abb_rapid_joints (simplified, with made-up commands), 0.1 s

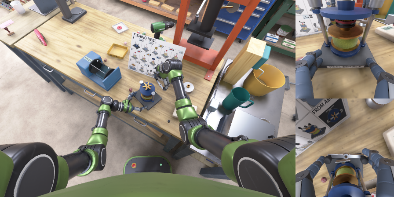R joints -9 19 78 20 -63 149, 634 -104 1003, -1 0 -100, -80 -60 1, 97, tips 0 -57 146, 12 51 148, -12 62 146. L joints 3 5 66 66 -89 -6, 532 41 934, 57 -69 -45, -79 -61 -7, 109, tips 0 63 146, 12 -63 147, -12 -63 147. Torso joints 816. Base. Camera 94 -2 1802, 46 -1 -89, -2 -100 0
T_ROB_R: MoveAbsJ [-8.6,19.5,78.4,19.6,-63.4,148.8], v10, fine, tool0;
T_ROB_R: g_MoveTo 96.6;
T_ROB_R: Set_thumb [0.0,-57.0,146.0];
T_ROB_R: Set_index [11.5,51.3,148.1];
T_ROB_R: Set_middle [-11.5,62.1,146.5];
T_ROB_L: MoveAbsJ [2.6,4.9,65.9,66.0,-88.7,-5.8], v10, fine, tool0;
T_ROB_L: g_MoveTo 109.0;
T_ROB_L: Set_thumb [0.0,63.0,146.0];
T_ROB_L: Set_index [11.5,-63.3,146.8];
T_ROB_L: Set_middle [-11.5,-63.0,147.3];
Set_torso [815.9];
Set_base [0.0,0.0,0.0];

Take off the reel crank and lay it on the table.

T_ROB_R: MoveAbsJ [-6.8,21.0,67.3,21.0,-53.7,145.9], v500, fine, tool0;
T_ROB_R: g_MoveTo 80.1;
T_ROB_R: Set_thumb [0.0,-47.6,146.5];
T_ROB_R: Set_index [11.5,49.5,147.6];
T_ROB_R: Set_middle [-11.5,49.0,148.0];
T_ROB_L: MoveAbsJ [2.3,5.0,64.9,64.8,-87.8,-6.2], v100, fine, tool0;
T_ROB_L: g_MoveTo 110.2;
T_ROB_L: Set_thumb [0.0,63.6,146.3];
T_ROB_L: Set_index [11.5,-63.0,146.8];
T_ROB_L: Set_middle [-11.5,-63.0,147.6];
Set_torso [815.1];
Set_base [-0.1,-0.2,0.0];
